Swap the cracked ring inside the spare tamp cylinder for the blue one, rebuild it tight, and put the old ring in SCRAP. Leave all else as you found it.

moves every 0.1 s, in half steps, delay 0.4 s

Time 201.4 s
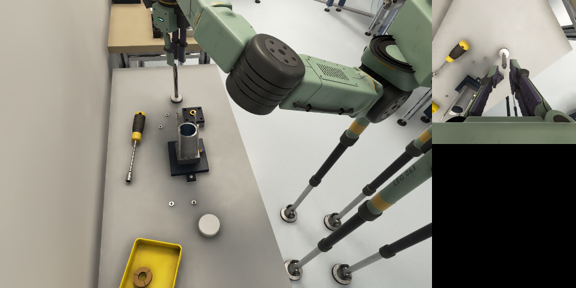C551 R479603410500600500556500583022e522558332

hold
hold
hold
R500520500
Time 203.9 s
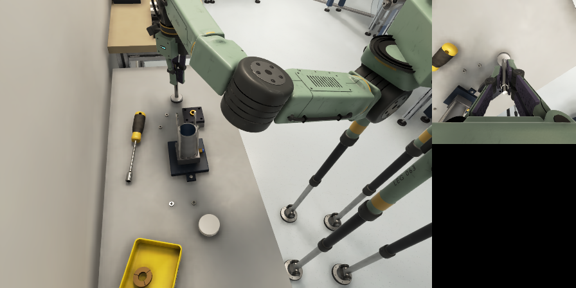C551 R479621410500600500556500583009e520566330

R498476499
R499448497
R503416490
R505394478
R508392461
R512396445e530462473
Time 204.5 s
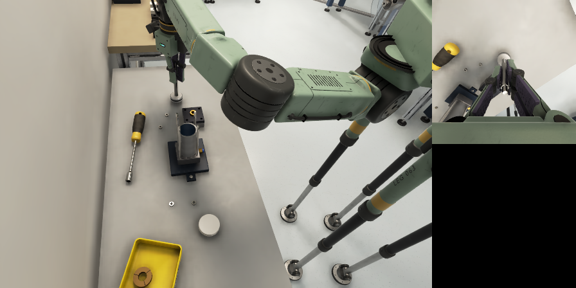C551 R479618410500600500556499583009e521565330

R517408427
R519422410
R521442398
R524456388
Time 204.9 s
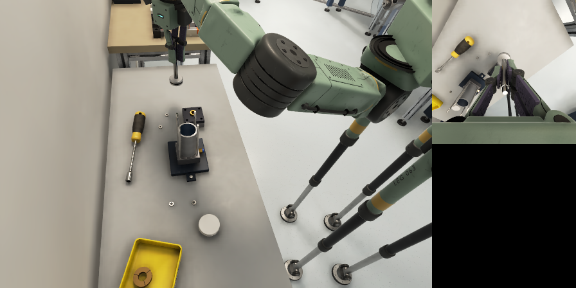C551 R481593402500600500556500583009e527554327

R524470384
R526480385
R524492392
R520502408
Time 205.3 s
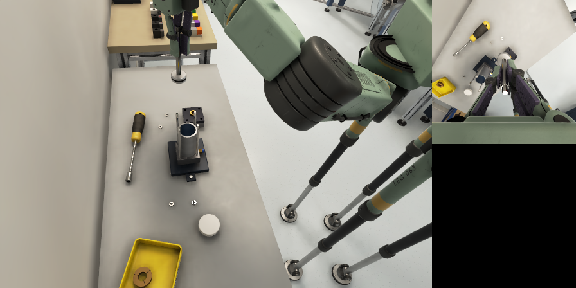C551 R485579380500600501556500583009e538550313

R513512434e542506464
R507524463e534494480
R503544486e522504485
R500558496
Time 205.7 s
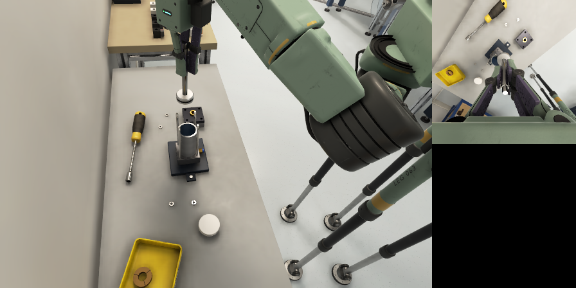C551 R490577357500600501556500583009e550553300

R500554500
R500536500
R502518501
hold
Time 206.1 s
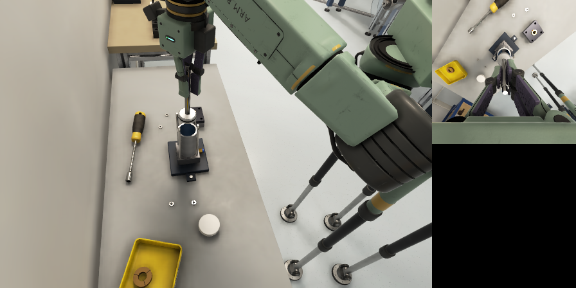C551 R491586352500600500556500583009e555554296

hold
hold
R500500500
R500502500
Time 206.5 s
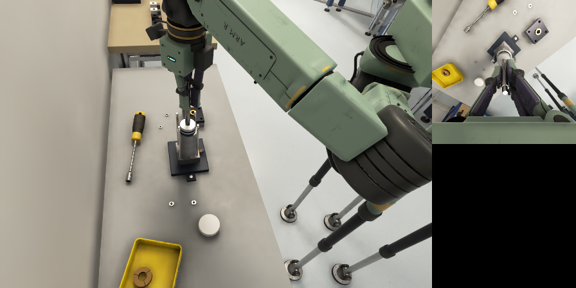C551 R492591352500600500556500583009e555557295

R500504500
R500506500
R500506500
R500506500
R500508500
R500508500
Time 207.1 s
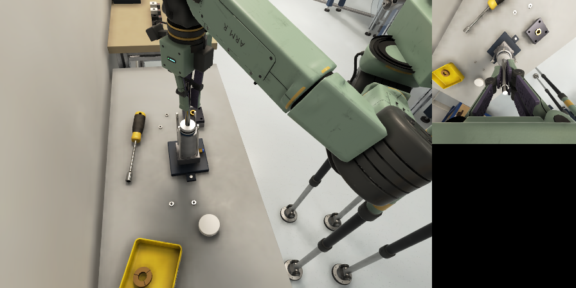C551 R492592352500600500556500583009e555557294

R500506500
hold
hold
hold
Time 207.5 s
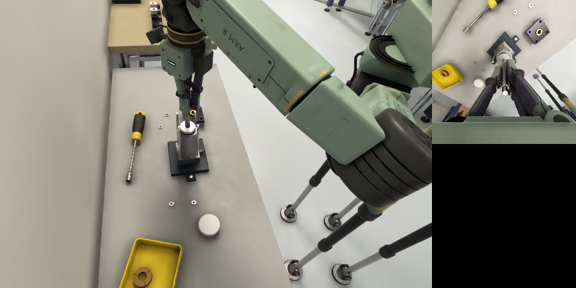C551 R491593352500600500556500583009e555558294

R500520500
R500542500
R500554500
R502552501
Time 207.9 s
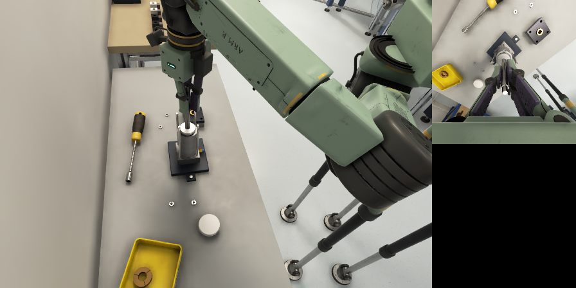C551 R491594352500600500556500583009e555558294

R500542500
R500530500500500500512
R500514500
hold
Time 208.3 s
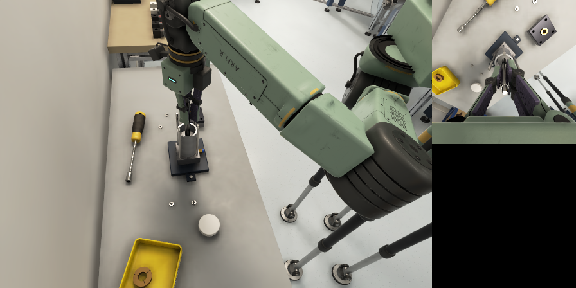C551 R491605353500600500556500583009e555563292

hold
R500500500
hold
hold
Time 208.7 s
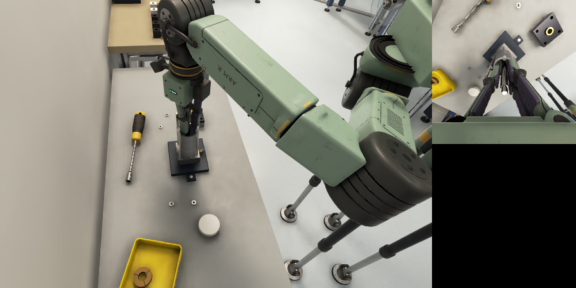C551 R491609353500600500556500583022e555565291

R500476500
R500452500
R500430500
R500424500500500500540
R501436503500496500540
R500458509500490500540
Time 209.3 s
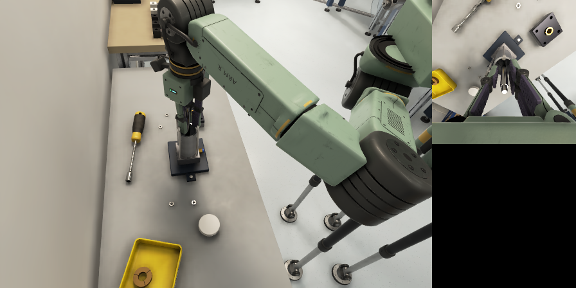C551 R491605353500600500556500583021e555563292

R501476528500480500540
R503484554500470500538
R505490583500466500500
R507498601500466500500
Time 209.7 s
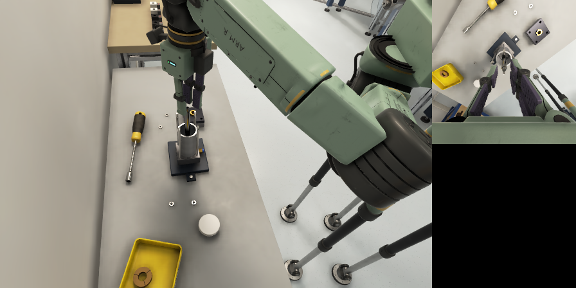C551 R492591353500600500554500584032e555556295

R506514599500466500500e459478546
R505530583500466500500e451510535
R504554564500466500500e456526522
R503578554503466499500
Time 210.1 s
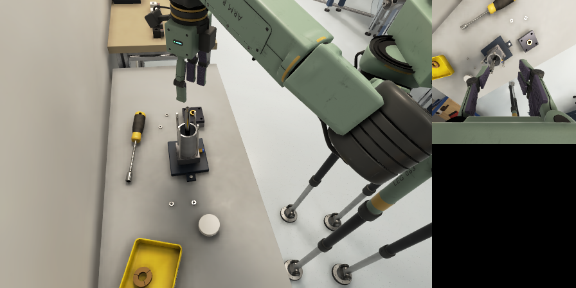C551 R492588364500600500537500593062e552550300

R502598535502466501500e470550502
R501612519502466501500e471570491
R499612506502470501500
R499598502500476500500
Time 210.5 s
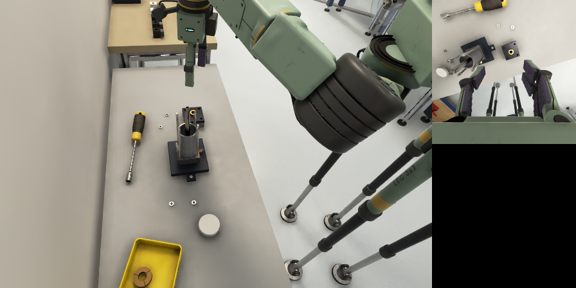C551 R493596384500600499509501600074e541551309

R503576499500486500500
R502552501
R500524500
hold
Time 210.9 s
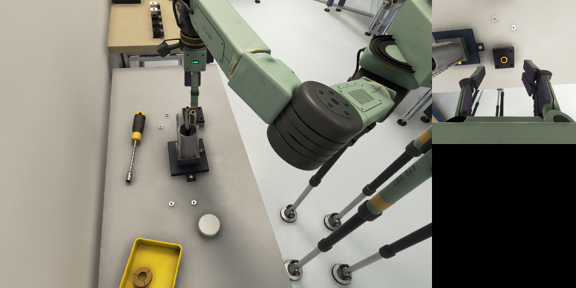C551 R493617388500600500487500599074e536561308

hold
hold
hold
R500502500
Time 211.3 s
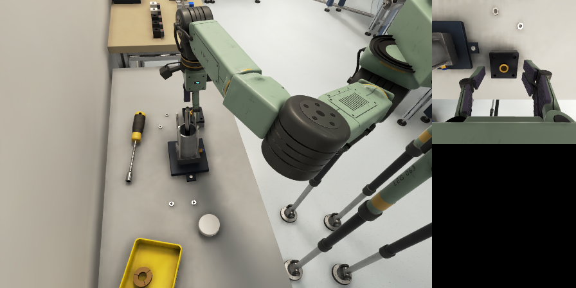C551 R494629388500600500481500598074e535566308

R500506500
R500508500
R500510500
R500510500
R498510499
R498512499
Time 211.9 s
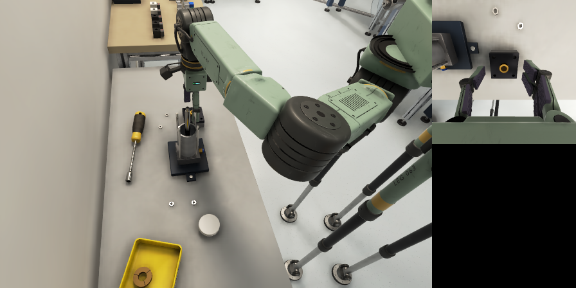C551 R494630388500600500481500598074e535566307

R500512500
R502510501
R500510500
R500510500
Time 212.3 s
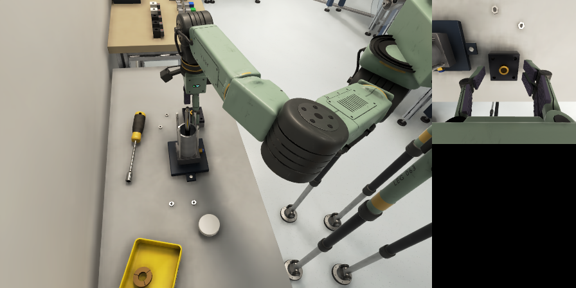C551 R493632387500600500481500598074e535567307

R500510500
R500510500
R500510500
R500510500
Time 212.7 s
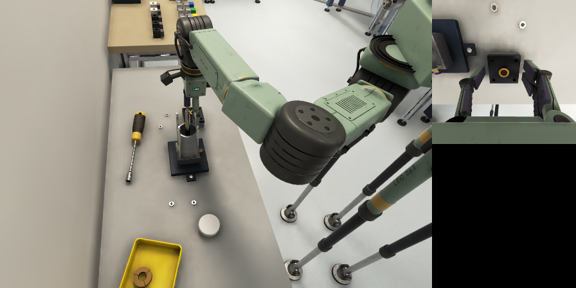C551 R493634388500600500481500598074e535568307

R500510500
R500510500
R500512500
R500508500
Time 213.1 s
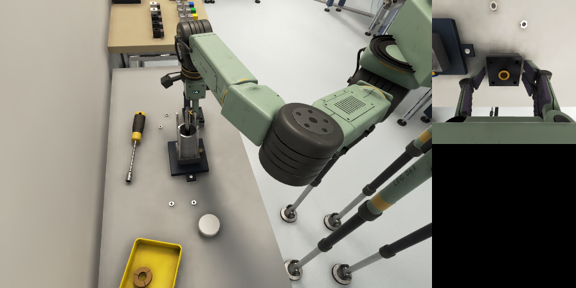C551 R493637388500600500481500598074e534569307

R500504500
hold
R500500500500498500480
hold
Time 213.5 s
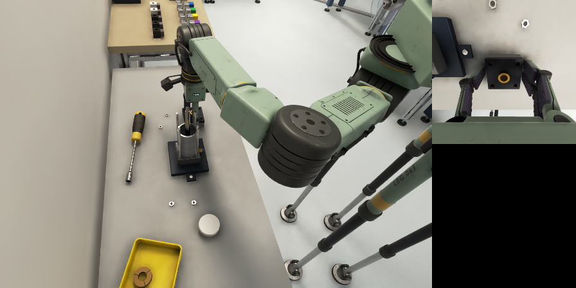C551 R493639388500600500481500598074e534570307

R500500500500500500500
hold
hold
hold
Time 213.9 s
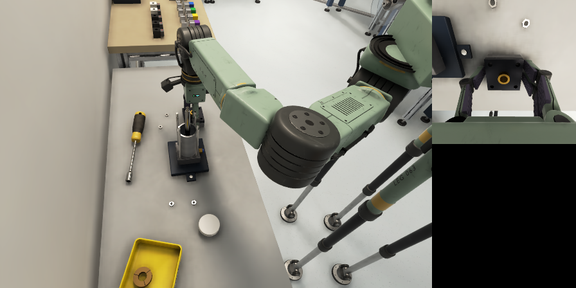C551 R493639388500600500480500598069e534570307

hold
R500500500500500500492
hold
hold
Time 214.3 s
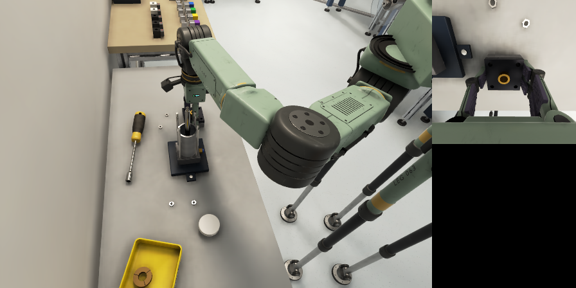C551 R493639388500600500480500598060e534570307

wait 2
R500476500
R500448500
R500416500
R498394499
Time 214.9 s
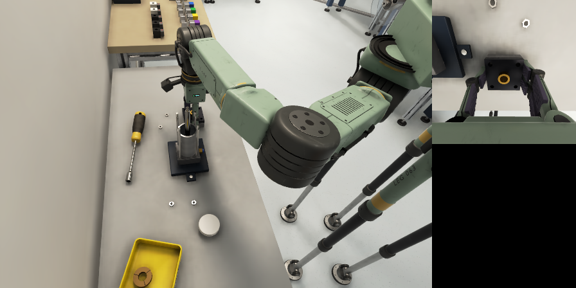C551 R493639388500600500480500598059e534570307

R500382496e513456505
R500380491e516456504
R498384478
R497388464
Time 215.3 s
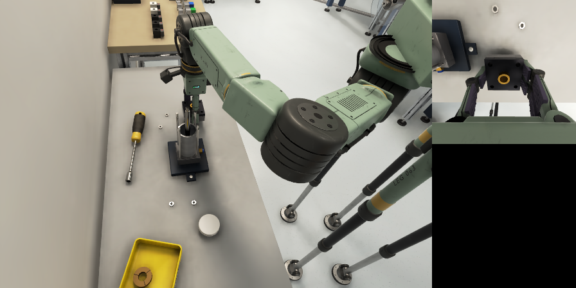C551 R493626388500600500480500598059e536562308

R498408449
R497428435
R495456417
R495476404
